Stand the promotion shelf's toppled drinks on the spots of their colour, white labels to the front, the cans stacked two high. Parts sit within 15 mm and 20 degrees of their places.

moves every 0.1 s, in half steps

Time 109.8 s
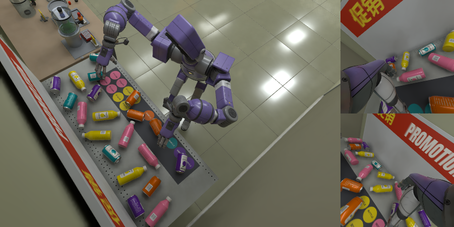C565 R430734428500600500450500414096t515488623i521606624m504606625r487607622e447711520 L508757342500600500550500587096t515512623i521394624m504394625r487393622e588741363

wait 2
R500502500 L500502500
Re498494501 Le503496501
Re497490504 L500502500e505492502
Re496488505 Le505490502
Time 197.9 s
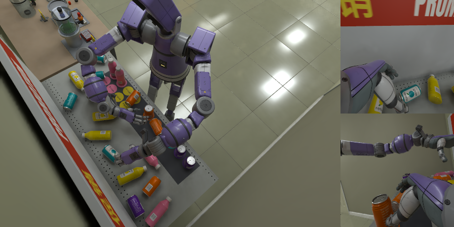C565 R475778382576557531558462428078t515500625i521593626m504594626r487594621e400727442 L456756319461584537575506566077t515500625i521407626m504407625r488407622e552716363

R513488486470480508500
R516488487471478509500
R514490488473478508500
R516490487472478507500
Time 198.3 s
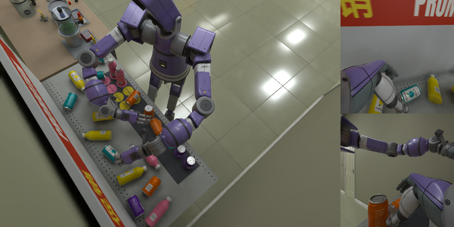C565 R478776379567569529571452448078t515500625i521593626m504594626r487594621e404726436 L456756319461584537575506566077t515500625i521407626m504407625r488407622e552716363

R516492487470478508500
R516492489470476508500e520484470
R516492489473476508500
R518492488473478508500
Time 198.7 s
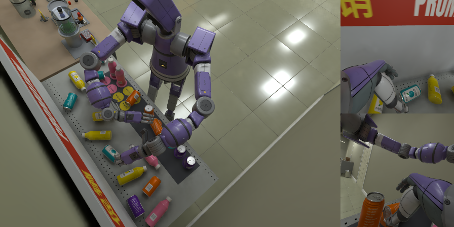C565 R481774376558578524581448473078t515500625i521593626m504594626r487594621e408723430 L456756319461584537575506566077t515500625i521407626m504407625r488407622e552716363

R516494487472478507500
R516494489472476507500
R518496488473478508500
R520496487471478509500
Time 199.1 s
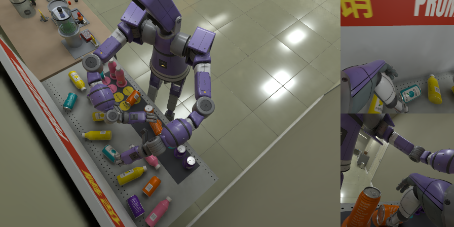C565 R485774373549586515587450499078t515500625i521593626m504594626r487594621e413721425 L456756319461584537575506566077t515500625i521407626m504407625r488407622e552716363

R518496488471478509500
R519498489473476508500
R521500488474476507500
R520502487473478508500
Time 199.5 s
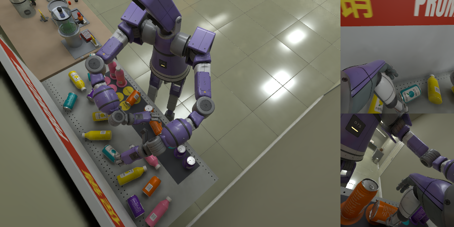C565 R488773370543590506588457522078t515500625i521593626m504594626r487594621e418718420 L456756319461584537575506566077t515500625i521407626m504407625r488407622e552716363

R518506488474480507500
R518510492479482507500
R515512494485486506500
R511518496489490504500
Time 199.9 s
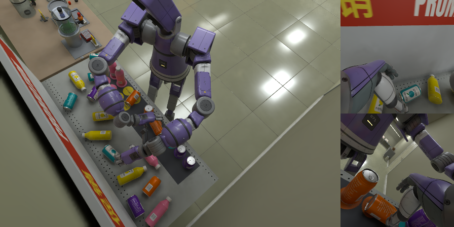C565 R492775367537593495585469542078t515500625i521593626m504594626r487594621e422717417 L456756319461584537575506566077t515500625i521407626m504407625r488407622e552716363

R511522499490492503500
R506516499
hold
hold
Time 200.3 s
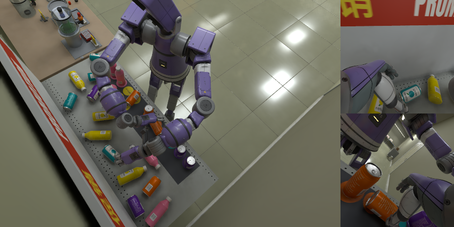C565 R493779366536593492584472547078t515500625i521593626m504594626r487594621e424719416 L456756319461584537575506566077t515500625i521407626m504407625r488407622e552716363

hold
R503512501
R505526502
R508536502500502500500
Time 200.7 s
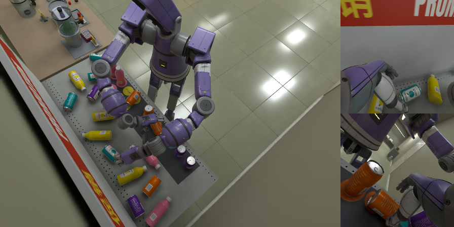C565 R494782366536593492584472547078t515500625i521593626m504594626r487594621e425720416 L456756319461584537575506566077t515500625i521407626m504407625r488407622e552716363

R509540504t500502500i500499500m500498500r500497500
R507540505t500507500i500493500m500493500r500491500
R506538503t500511500i500490500m500489500r500488500
R505528502t500511500i500490500m500488500r500488500
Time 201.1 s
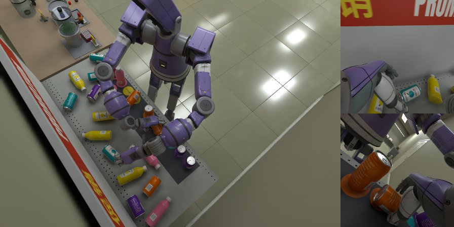C565 R496790367536593492584472546065t515506625i521587626m504587626r487586622e427725416 L456756319461584537575506566077t515500625i521407626m504407625r488407622e552716363

R504520503t500510500i500490500m500488500r500488500
R502512503t500510500i500489500m500487500r500488500
R501508502t500499500i500499500m500499499r501500500
R500508500t500511499i500497499m500498498r501499500
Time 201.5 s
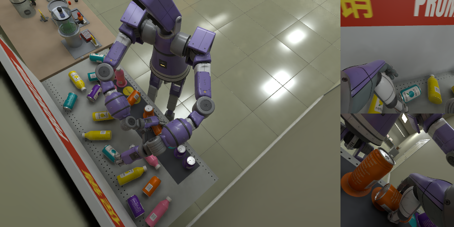C565 R497792368536593492584472546055t515510625i521580626m504579626r487577622e428727416 L456756320461584537575506566077t515500625i521407626m504407625r488407622e552716363

Rt501523496i499491498m500496497r501498499
Rt502530494i499486497m501492498
Ri499485498
Rt502530494i500483497m501488498
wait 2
R498500501m500489498
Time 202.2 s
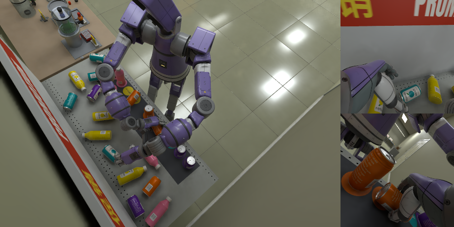C565 R497793367536593492584472546051t515513624i521579625m504579625r488578621e428727416 L456756319461584537575506566077t515500625i521407626m504407625r488407622e552716363

R497492499
R497478499
R496458497
R496444497
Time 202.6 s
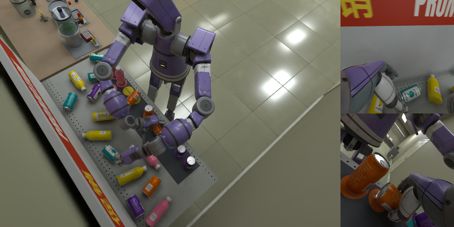C565 R496787367535593492584472546051t516512625i521579625m504579625r488577621e426724416 L456756319461584537575506566077t515500625i521407626m504407625r488407622e552716362

R495442498
R494448497
R496468497
hold
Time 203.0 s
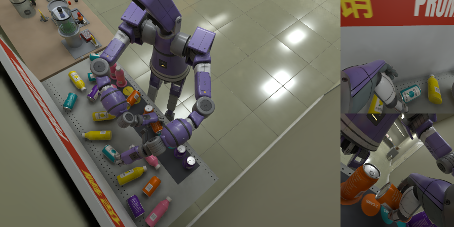C565 R495778367535593492584472546051t516512625i521579625m504579625r488577621e424718416 L456756319461584537575506566077t515500625i521407626m504407625r488407622e552716363

hold
hold
R499480503496498497500
R496464505490496494500
R490458508483492491500
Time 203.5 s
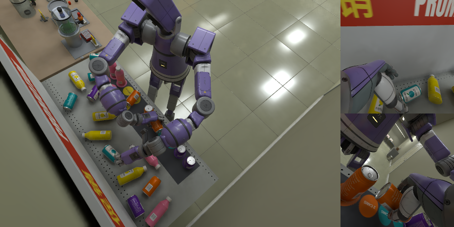C565 R495774367537592489583472548051t516512625i521579625m504579625r488577621e421717417 L456756319461584537575506566077t515500625i521407626m504407625r488407622e552716363

R491462512479488487500t500530493
R490466515474486482500
R487468518472484479500 L497502499i500499500
R487470521474486478500e465508531 L486510503499496498500
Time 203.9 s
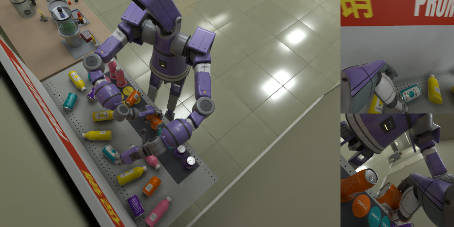C565 R493766370550584477574473561051t516513624i521579625m504579625r488577621e414717423 L456756319461584537575506566078t515500625i521407626m504407625r488407622e551716363

R488474523474486478500 L469520510498492497500
R489476522474486478500 L452530517496490497500
R488480523474488478500 L443540520496488500500
R488482523473488476500 L442546523497490502500
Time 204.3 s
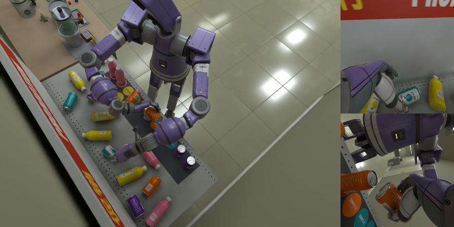C565 R491761374565568467563475574051t516513624i521579625m504579625r488577621e407721430 L446763322459586532570507571078t515500625i521407626m504407625r488407622e546717363

R489482522473488476500t499530494 L444548522495490503500
R489484522475488475500 L452550517495492503500
R489486522476490474500 L466544512497494504500
R489486522474490473500 L479544507499496503500
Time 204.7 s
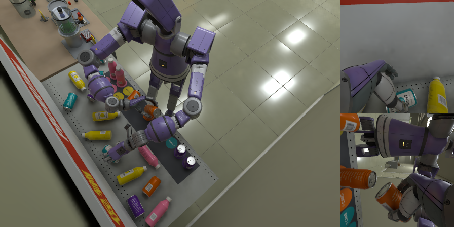C565 R489757379579547461552481583051t516512624i521579625m504579625r488577621e403728438 L436773326456585527566510575078t515500625i521407626m504407625r488407622e539722365

R489486522475490475500 L488534502
R489490522476490474500 L496520500
R491492521475492472500
R488494520475492472500 L502500499
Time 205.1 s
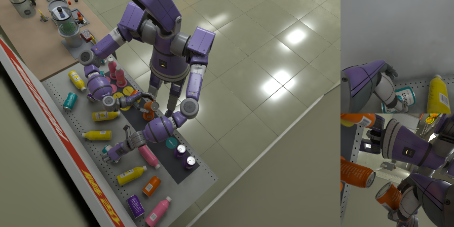C565 R487753384589523460543488589051t516512624i521579625m504579625r488577621e402735444 L434778327455585527565511575078t515500625i521407626m504407625r488407622e536725366

R488496520477492471500
R490498519480492472500
R491500517481494474500
R492504514481496474500
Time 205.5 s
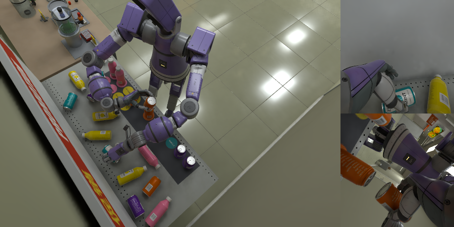C565 R485752388593501463537494593051t516512624i521579625m504579625r488577621e403742448 L434778327455585527565511575078t515500625i521407626m504407625r488407622e537725366

R493508513483496477500
R494512510485496481500t498530494i500484498r500496499
R495516507489496484500
R494524506492498486500
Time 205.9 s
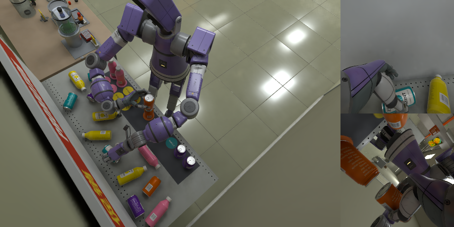C565 R483754391592479468533501594051t516512624i522579625m504579625r488577621e406748450 L434778327455585527565511575078t515500625i521407626m504407625r488407622e537725366

R496530505493500488500
R499528503
R501524502e504504495
R500514500
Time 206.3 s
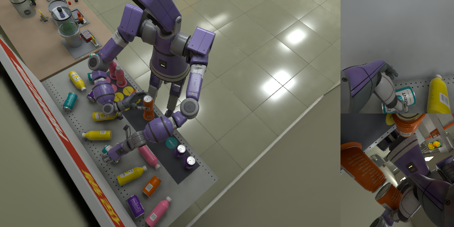C565 R483760392591473468533502594051t515512624i522579625m504579625r488577621e409751450 L434778327455585527565511575078t515500625i521407626m504407625r488407622e537725366

hold
hold
hold
R501502502
R500506500500498500500
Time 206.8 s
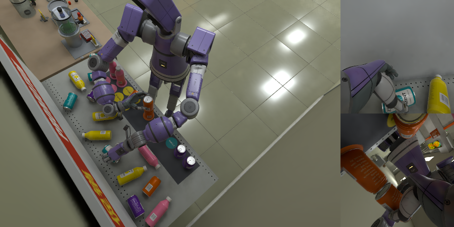C565 R483760391591473468533502594051t515512624i522579625m504579625r488577621e409751450 L434778327455585527565511575078t515500625i521407626m504407625r488407622e537725366

R500508500502498499500
R500508500
R501508502
R500506500
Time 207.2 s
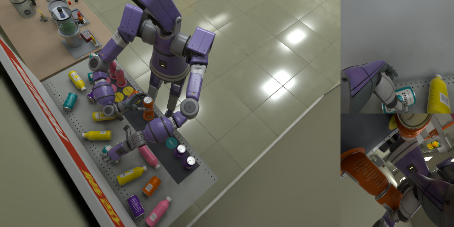C565 R483762392591473469532501595051t515512624i522579625m504579625r488577621e410752449 L434778327455585527565511575078t515500625i521407626m504407625r488407622e537725366

R500506500
R500504500t500523496i499488498m501493499r500497500
R500502500500498500500t500508500i500496500m500497500r500499500
Rt500499500i500501500m500501500r500501500
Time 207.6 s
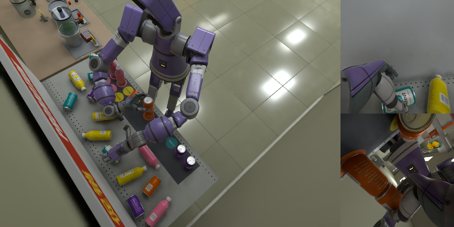C565 R483763392591473469532501595052t515512624i522579625m504579626r488578621e410752449 L434778327455585527565511575078t515500625i521407626m504407625r488407622e537725366

Rt500499500i500501500r500501500
Rt500499500i500502500m500502500r500502500
Rt500498500i500502500m500502500r500503500
Rt500495500i500505500m500505500r500506500
Rt500493500i500508500m500508500r500509500
Rt500496500i499506500r500508500
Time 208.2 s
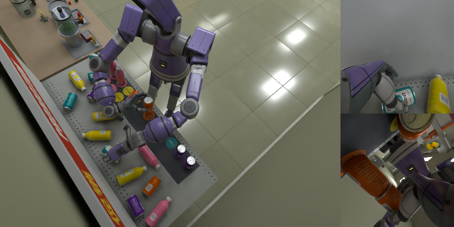C565 R483763392591473470532501595065t515506625i522586626m504586626r487585621e410752449 L434778327455585527565511575078t515500625i521407626m504407625r488407622e537725366

hold
R498498501t500498500i499504500m500504500r500505500 L500502500
R492490502t500497500i500504500m500504500r500504500 L500514500
R484482504 L497528499e491512505
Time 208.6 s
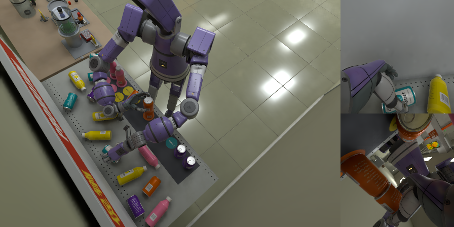C565 R482762392591473470532501595074t515502625i521591626m504592626r487592621e410752449 L434779327455585527565511575078t515500625i521407626m504407625r488407622e536726366

R471470509 L496538497e486520508
R459458509503502501500 L496542497498502501500t500497500i500502500m500504501r500503500e484528511
R451454502510510506500 L497540499t500492500i500508500m500509501r500508500
R449458494517518506500 L499536498t500489500i500511500m500512500r500511500
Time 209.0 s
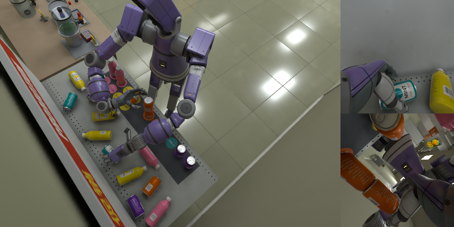C565 R474754393591476466535498594077t515501625i521592626m504593626r487593621e403747454 L433788326455585527566511574071t515497625i521410626m504411626r488410622e533731368

R455470486522524506500 L499528498t500489500i500511500m500512500r500512500
R463484479524526505500 L499520498t500490500i500511500m500512500r500512500
R467494477524526502500 L499512498t500490500i500511500m500499500r500512500
R469500478524526502500 L500510500t499500500i500500499m500501500r500500499
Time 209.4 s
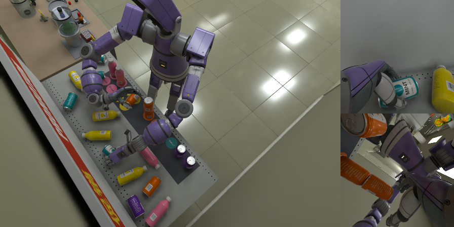C565 R465750388583488446552484584077t515501625i521592626m504593626r487593621e397742462 L433792326455585527566512574053t517489625i521422626m504421626r488423622e531734370

R471502477524528502500 Lt499487499i500503499m500503499r500501499
R472504474523528501500 Lt499475496i499510498m501508498r500502499
R473506476522526499500 Lt500470494i499515498m501508498r500503500
R473508476522526499500
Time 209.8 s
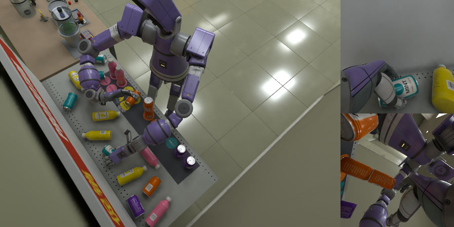C565 R458752383570500429568471567077t515501625i521592626m504593626r487593621e395740469 L433793326455585527566512574051t517487625i521421625m504421625r488422621e531735370

R473510476524528498500 Lt499470493i500518497m500511497
R476510477524528498500
R474510478524526498500
R474512478523526496500 L500500500
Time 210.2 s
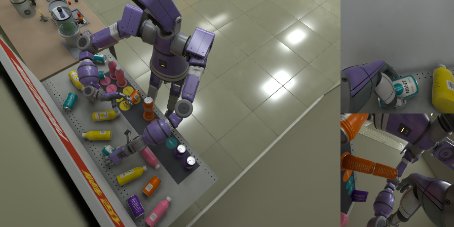C565 R452754378556511418578460548077t515501625i521592626m504593626r487593621e393738474 L433793326455585527566512574051t517487624i521421625m504421625r488422622e531735370

R477512479523526496500 L500490500
R475512480523526496500 L501476502
R477510483521524497500 L500456500
R480510484519522496500 L503442501
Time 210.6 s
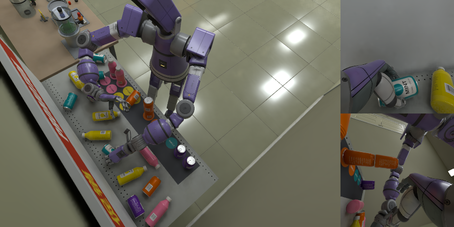C565 R445758372538527412584451521077t515501625i521592626m504593626r487593621e392736478 L433788326455585527566512574051t515487624i521421625m504421625r487422622e533731368

R482510487516520496500 L504442503
R485510490514516497500 L501448502e514462488
R487506493512512498500 L501470502e505476493
R490504494509510500500 Le502492499
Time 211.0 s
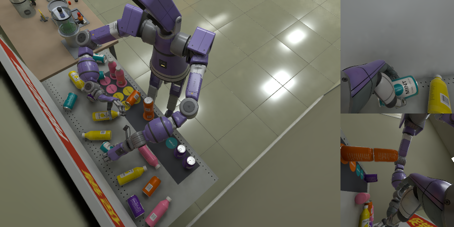C565 R442760370529535411585447507077t515501625i521592626m504593626r487593621e392735479 L434778326455585527566512574051t515487624i521421625m504421625r487422622e536724366

R495504498504506500500
hold
R500500500
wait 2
R500500500502500499500t500499500i500501500r500501500 L503498501
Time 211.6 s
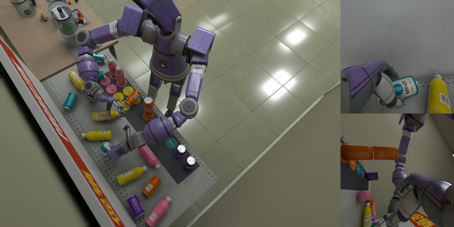C565 R441760370526537411585447502077t515501625i521592626m504593626r487593621e391735480 L434778326455585527566511574051t515487624i521421625m504421625r487422622e536724366

R496500500504506500500 L515488506500506504500
R488498500509512500500 L532478512499512510500
R480496502515518498500 L555478520493516513500
R476496502521522497500 L570480527487520514500
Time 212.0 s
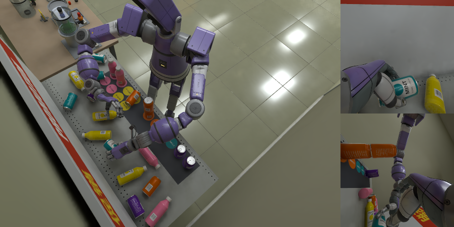C565 R438760370519543412584446491078t515500624i521593626m504593626r487594621e391732482 L440775329452583528571517569051t515487624i521421625m504421625r487422622e546726365

R470496503523526496500 L578480532480522513500
R466496505522528495500 L578482532474522510500
R465498508522530490500 L574488530468520509500t502470494m501511498r501504499e589506517
R465498508522530490500 L567490529467518507500
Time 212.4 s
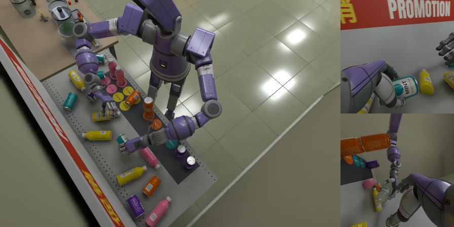C565 R431760371505556417578446468078t515500624i521593626m504593626r487594621e389726486 L455771334449583522577533554051t515487624i521422625m504421625r488422622e567728367

R465500508522530490500 L564494528466514505500
R465498508519530489500 L559494524465512503500
R465500508518530488500 L556498522465512499500
R465500511518532488500 L553496521465512499500
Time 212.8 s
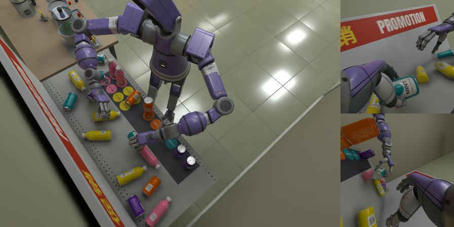C565 R422760373491570429560447440078t515500624i521593626m504593626r487594621e388721490 L470770339448585502581549532051t516488625i522422625m504422626r488422621e583728372

R466502510516532489500 L550496520465510499500
R466500510516532489500 L552500519464510497500
R467500511516532487500 L548502517465510494500
R466502512516532487500 L545502516465508494500
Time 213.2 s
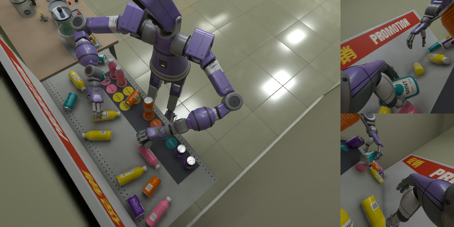C565 R414761376483579442538451422078t515500624i521593626m504593626r487594621e388719492 L482770342449584482584553512051t516488625i522422625m504422626r488422621e594727378

R466504512516532487500 L545504516465508494500
R466502512514532488500 L545504514464508493500
R467500511514532488500 L544504512466508492500
R466502512513534486500 L544506512467506491500
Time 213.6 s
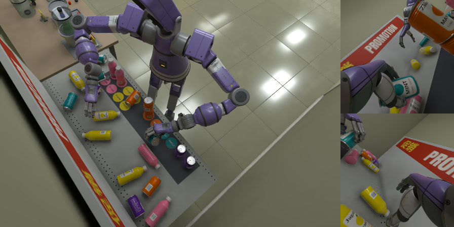C565 R406762380479587456512458410078t515500624i521593626m504593626r487594621e388718492 L492771344451579462586550492051t516488625i522422625m504422626r488422621e603724384

R467502514513534486500 L540508510470506491500
R467502514514534488500 L537508509471506489500
R467502514512534489500 L537508509471504489500
R467504514511534487500 L536510507474504490500
